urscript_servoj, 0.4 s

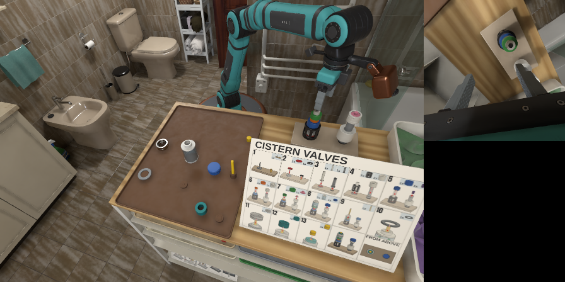R joints -15 16 63 0 101 -24, 772 198 244, 0 1 -100, -64 77 0, 72. Base. Camera 1304 -191 737, -67 2 -74, 15 98 -11
servoj([-0.2696, 0.2750, 1.0984, 0.0056, 1.7620, -0.4250])
rq_move(89)
set_base([0.000, 0.000, 0.0000])

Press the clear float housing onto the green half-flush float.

servoj([-0.1155, 0.2098, 1.1615, 0.0014, 1.7656, -0.5795])
set_base([0.000, 0.000, -0.0001])
